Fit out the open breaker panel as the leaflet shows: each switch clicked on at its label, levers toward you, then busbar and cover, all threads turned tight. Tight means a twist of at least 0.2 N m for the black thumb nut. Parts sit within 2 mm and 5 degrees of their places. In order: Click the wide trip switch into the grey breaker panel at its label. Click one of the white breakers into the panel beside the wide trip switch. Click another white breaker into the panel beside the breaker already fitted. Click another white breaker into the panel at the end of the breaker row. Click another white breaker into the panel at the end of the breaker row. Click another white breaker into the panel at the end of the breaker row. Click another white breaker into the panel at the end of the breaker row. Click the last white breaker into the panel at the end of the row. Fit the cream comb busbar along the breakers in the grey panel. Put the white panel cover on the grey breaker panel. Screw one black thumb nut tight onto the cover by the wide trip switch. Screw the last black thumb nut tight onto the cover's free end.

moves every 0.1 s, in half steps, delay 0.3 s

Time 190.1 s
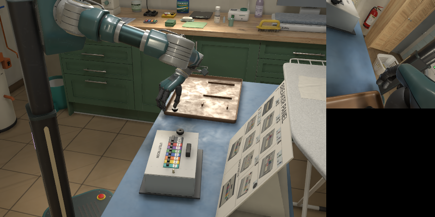C529 R506668551487599491421484441049t515515624i524579626m506579625r490540566l479539560e510592503

Rt500497500
R497498501500500500500
R497496501
R498494499
R501490503t500501500
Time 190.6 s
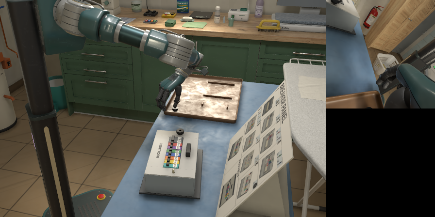C529 R506668551488599492421485441050t515515625i524579626m506579625r490540566l479539560e510592503

R506488507502500495500t500502500
R518492514507500490500
R529500519509500484500
R529506519509500484500
R521506518508500486500
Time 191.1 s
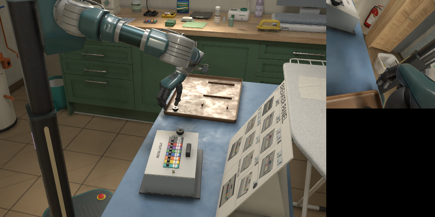C529 R507666551489599492421486441051t515513625i524579626m506579625r490540566l479539560e510591503

R511502509506500492500
hold
hold
R497500501
Rt500502500i499497500m500499500
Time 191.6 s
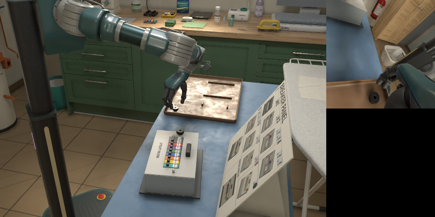C529 R514667555500600499420500440050t515514625i524579626m506579625r490540566l479539560e511590503

R495504502t500507500i499492500m500493500
R491508500t500512500i500487500m500488500
R491514500t500512500i500486500m500488500
R492520499t500511500i500488500m500488500
R494520499t500510499i500493499m500493500
R496516500502500501500t500504500i500496499m500495500
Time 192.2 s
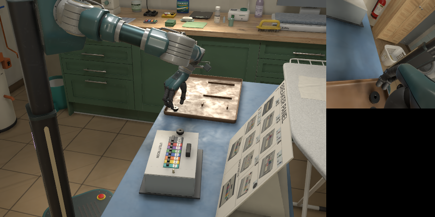C529 R513668556500600500420500440038t515520625i524571626m506573625r490540566l479539560e510590503

Rt500503499i500496499m500499500
R496508500t501510497i499492498m500496498r500500498l500501498
R497504501t502518494i498489497m500493497r500500497l501500497
Rt502521493i498488496m500492496
Rr500500497l501500497
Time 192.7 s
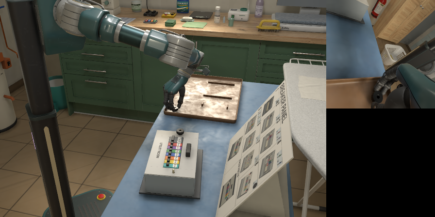C529 R512672555500600500420500440020t515527625i524562626m506563626r490540566l479539560e510592503

Rr500500497
Rt503519494l501500497
Ri497489496m499492497r500500497l500500498
hold
Rr500501497l500500498
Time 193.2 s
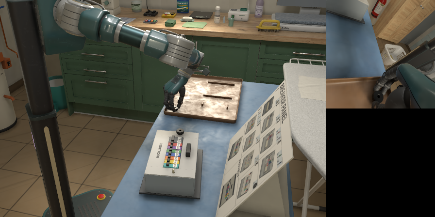C529 R512672555500600500420500440017t514529624i525560626m507562625r490540562l479539556e510592503

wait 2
R496492500t504519494r500501498l500501499
R496478500
R497452501
R498430499i497488496m500493497r499501499l500501499
R499412497
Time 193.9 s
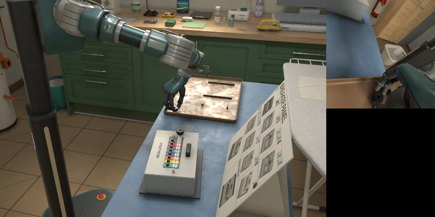C529 R512672555500600500420500440017t514529624i525560626m506562625r490541558l479539553e510592503

R496408489500494500500
R498420471498484499500e500450470
R498440445498470499500e496438459
R497464413500456500500e486436442
R494482390500442500500e471464422
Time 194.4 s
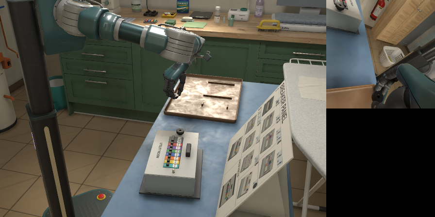C529 R512654554500600501421500439018t515529624i524561626m506562625r490542556l478541551e511584499

R494494375500434500500
R496498369498430499500
R497500368498428499500
R495500369498426499500
R495500369498426499500
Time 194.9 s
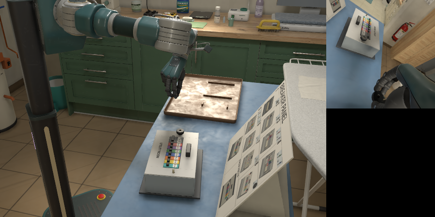C529 R512645532500600501452501412018t515529624i524561626m506562625r490542556l478541551e505573481

R495498367498426499500
R495500367498426499500e323500387
R495500369501424498500e298498402
R493500368501424498500e285488427
R492498365499424497500e290470460
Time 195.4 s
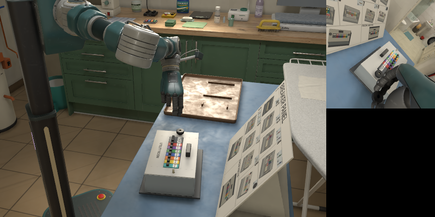C529 R511645498499600501514501401018t515529624i524561626m506562625r490542556l478541551e479571452

R492498365498424495500e311454487
R492498365500424496500e344444506
R491498367499426497500
R492500374500432496500
R494502395500444496500
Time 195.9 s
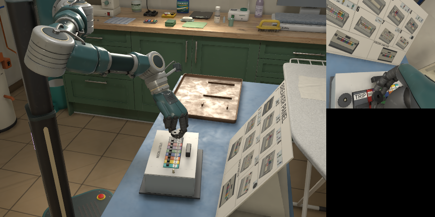C529 R509646464499600501572502430018t515529624i524561626m506562625r489542556l478541551e429566436

R497504418500456496500
R499506447497472497500
R501508472497484497500
R500506491
hold
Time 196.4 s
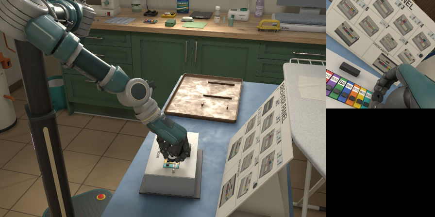C529 R506647436499600501598501478018t515529624i524561626m506562625r489542556l478541551e422543441

hold
R499500502
hold
R500504504
R502508510499500502500
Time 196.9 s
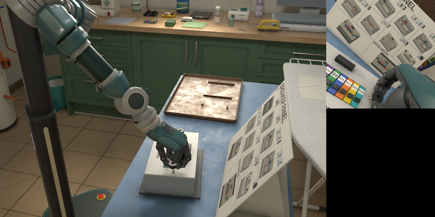C529 R507648432500600500599500485018t515529624i524561626m506562625r489542556l478541551e428539442

R501512512
R502516510
R499516506
R498512504t502518494m500494498r500501500l500501500
R498508504
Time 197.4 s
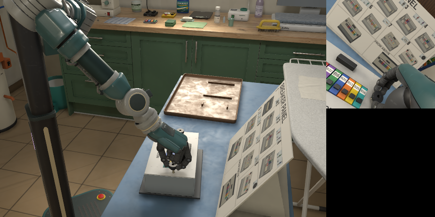C529 R507650433500600500599500485018t515529624i524561626m506562625r489542556l478541551e427541441

Rt502519494i498487495m500493498
Rt502516495i498488496m500493497
Rt503518495i498487496m500492497
Rt503519494
R498502505
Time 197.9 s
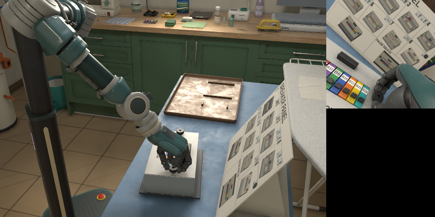C529 R507652433500600500599500485018t515530624i524561626m506563625r490543556l478542551e426545440

R498504505i497487495
hold
hold
R498502505502518501500t505522493i497486495m499490496
R500500504502536501500t505526491i497484494m499488495e448566488
R500498504500556500500t506527490
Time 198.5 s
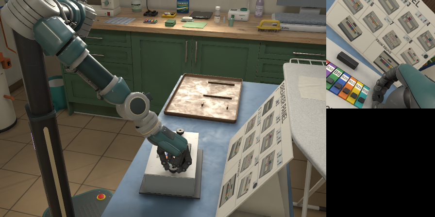C529 R507652433500600500599500485017t514529624i524560626m507563625r490543556l478542551e425545440

R500500504499576502500
R500500504499594502500
R501500503499608502500
R501500503499616502500i496483493e574552491
R501500503499620502500e595546494
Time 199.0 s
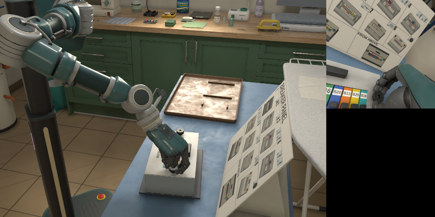C529 R507652433500600501582500443017t514530624i525560626m506563625r490543556l478542551e414562438

R502500501499622502500e601542499
R502500501499622502500
R500498500499622502500e610502509
R500498500499622502500e604484513
R500498500499622502500e596472516
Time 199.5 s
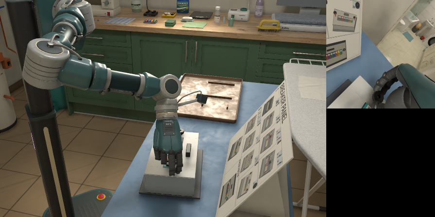C529 R507652432501600501495501400017t514530624i525560625m506563625r490543556l478542551e430575436

R497500501499622502500
R497500501500622500500t508527490
R497498501502622501500
R497498501500622500500
R497498501500622500500
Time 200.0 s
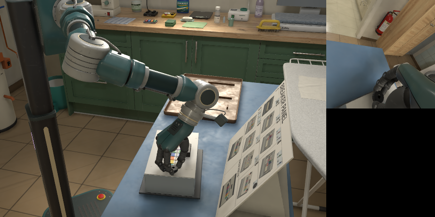C529 R507653432500600499411500455017t514530624i525560625m506562625r490543556l478542551e453573439

R497498501501620498500
R497498501501620498500
R497498501500622500500e465510489
R497498501500622500500
R497500503499622497500
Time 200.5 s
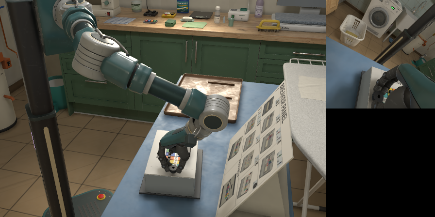C529 R507653432500600500417500556017t516530624i525560626m506562625r490543556l478542551e459573441

R497500503499622497500e403512481
R497498503500622500500
R498500504501622498500e394504493
R498500504501622498500
R498500504501622498500t504527489
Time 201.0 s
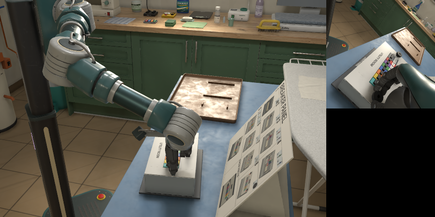C529 R506653432500600499508501600017t516530624i525560626m506562625r490543556l478542551e442574437

R498500504500618500500
R498498504500598500500e464438506
R498498504499572497500
R498500504499540497500
hold
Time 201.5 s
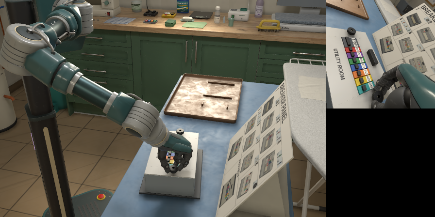C529 R507653433499600500590501544017t516530624i525560626m506562625r490543556l478542551e418567437

R498498504500504500500
hold
hold
Rt504520493i497486495m500491496
R499498502499496502500t501507499i499495499m500497499
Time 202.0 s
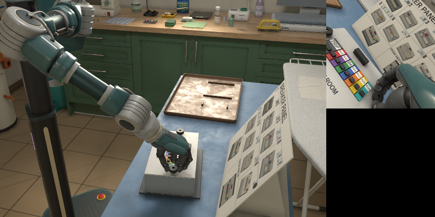C529 R507653433500600500598500520017t515530624i525560626m506562625r490543556l478542551e417558438

R497496501499476502500t500499500i500501500m500501500
R496496500500450500500t500499500i500501500m500501500
R496494498500420500500t500499500i500502500m500502500
R498492499498396499500t500498500m500502500e552576492
R502492501498382499500t500494500i499505499m500504499r500499501l500499501e584558493
R501496503500378500500i499507498m500507499r500500503l500500503e611536496
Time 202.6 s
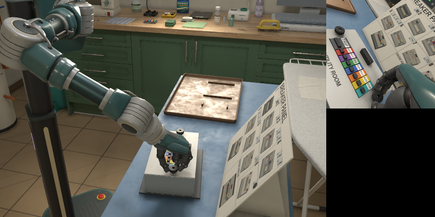C529 R506652432500600500591500542021t515528624i525564626m506565626r490543556l478542551e416563438

R501498503499378502500i499508498m500505500r500499504l501499504
R503498503499380502500i499504500m500502500r500497504l501498506
R502498505499380502500i499500500r500498506e619496518
R500498504499380502500i500498501r500500504l500499502
R500498504499378502500r500500504l501500502
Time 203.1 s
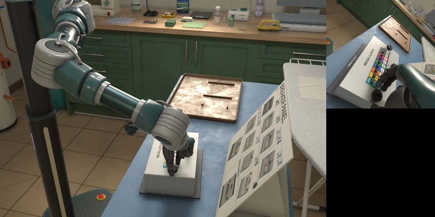C529 R507651432501600499511500599035t515523624i524572624m506572625r490542559l478541554e435575437

R498500504497378501500
R498500504497378501500e546494516
R497500503497380501500r500500501
R498500505499380502500
R496500505499380502500
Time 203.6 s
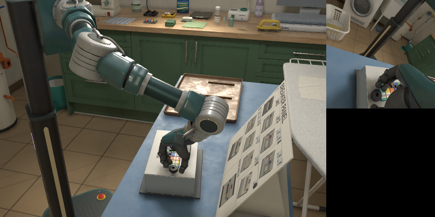C529 R508651432501600500418501558034t515522624i524571626m506571625r490540565l479540559e457572441

R498500505500380500500e473498492
R497500503500380500500
R498500504500380500500
R497500503500380500500e442484483
R497498503501382498500
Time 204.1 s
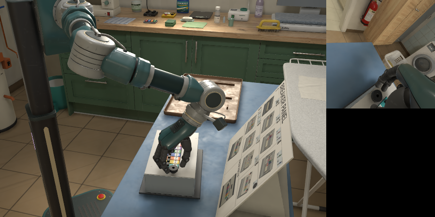C529 R508651433501600501410501457034t515522624i524571626m506571625r490540566l479540559e456571440

R497498503501382498500e418480488
R495498502498380499500
R497500503499380497500e409464497
R495500502501380498500e409464504
R495500502501382498500
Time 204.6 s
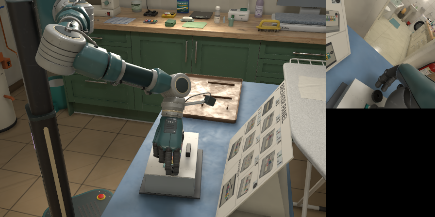C529 R507651433500600501493501400034t515522624i524571626m506571625r490540566l479540559e440567437

R496500500501388498500
R498498499501394498500
R499502497501408498500
R501506498501426498500
R501508498501454498500
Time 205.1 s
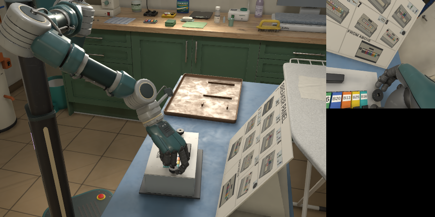C529 R506652433499600500582501443034t515522624i524571626m506571625r490540566l479540559e420555438

R500504500
hold
hold
R500500500501502498500i500498500
R503502499t500506500i500492500m501494500
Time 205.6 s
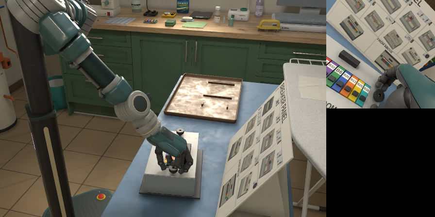C529 R506653433499600500599501486034t515522624i524571626m506571625r490540566l479540559e429542441

Rt500511500i500489500m501489500
R499500502500504500500t500511500i500494499m500489500
R498498504500524500500t500503500i499499499m500495500
R498500504500548500500t501504499i499495499m499498499
R500500504500576500500t502514495i498489497m499493496r500500498l500500498e456576485
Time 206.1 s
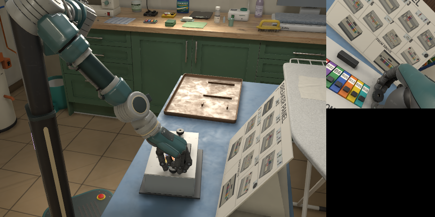C529 R507653432500600500599500485021t515529624i525564626m507565625r490540566l479540559e428543440

R500500504500596500500t503524491i498485496m499489494r500500497
R502500505499610502500t503526490i497484495m500486494l501500497
R503500503499618502500i497483494r500500497e559560489
R503500503499620502500r500500497l501501498
R503500503499620502500t504526490l500500498e599542498
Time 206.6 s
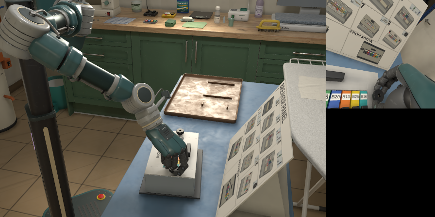C529 R507653432501600501574500433017t515531624i524563626m506564625r490540564l478540558e419556438

R504500502499620502500i497485495r500500497l500500498
R504498502499620502500e600532511
R502498501499622502500r500501497l500501498
R502498501501622503500
R502498501501620503500e576510520
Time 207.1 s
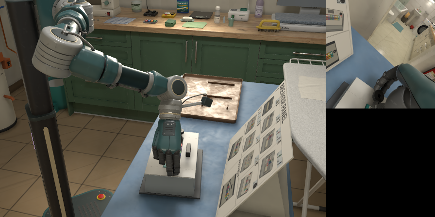C529 R507653432502600500478500402017t513531624i524561626m507563625r490540560l479540554e438568437

R502498501500620500500t507527489r500501498l500501498
R503498499500622500500
R501498498500622500500
R501498498501622498500t506526490m499486494r500502499
R499498497499620497500
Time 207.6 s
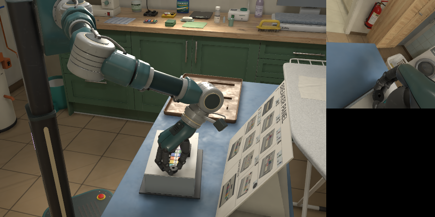C529 R507653432500600499404500471017t514531624i525562626m507564625r490541557l478541552e456572440

R499498497499622497500
R499498497501622498500e474508491
R499498497501622498500
R498498499499620497500i496483494e424514480
R496498498499598497500
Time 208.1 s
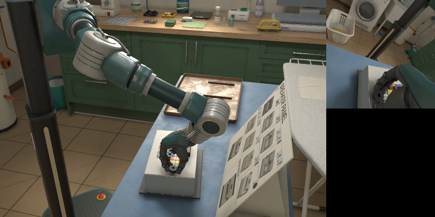C529 R507653432499600499428499569017t515531624i525562626m507564625r490543556l478542551e460572442

R498498499501568498500
R498498499500548500500
R498498499498542499500
R498498499499540497500e462506496
R498498499499542497500
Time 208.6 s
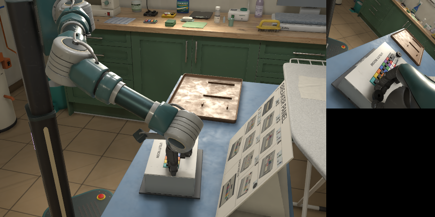C529 R507653432499600501501499600017t516531624i524563626m507563625r490543556l478542551e444574437

R497500501498566499500
R497500501498596499500e418486499
R496500500498616499500t502526490
R495500502498618499500
R497498503500590500500e456450507
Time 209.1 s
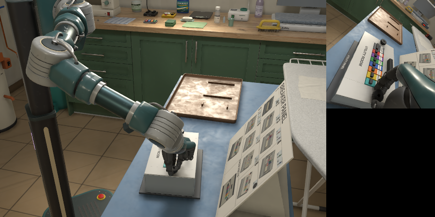C529 R507653432499600501546500589017t517531624i524563626m507563625r490543556l478542551e432574436

R497498501501552498500
R499500502498528499500
R497500501498520499500
R497500501498518499500
R497500501500520500500
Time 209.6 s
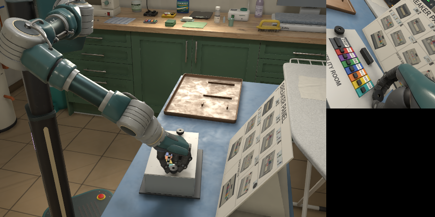C529 R506653432500600502594499534017t515531624i523563626m507563625r490543556l478542551e416564438

R497500501499514502500
hold
hold
R499498502500500500500t503522492i498486495m499488495
R500496500500498500500t501509497i499494498m500495498
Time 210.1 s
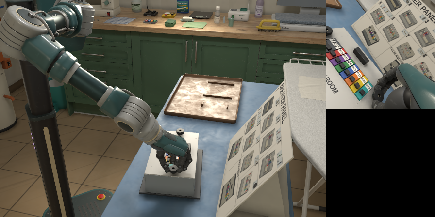C529 R506653432500600501598499520017t515531624i523563626m507563625r490543556l478542551e418557438

R500494500500478500500t500499500i500501500m500501500
R499490502497450501500t500499500
R499488502497418501500t499498500i499501500m500502500
R500488500498394499500t499498500i499501500m500502500
R502492501500382500500t500496500i499503499m500503499e584562493
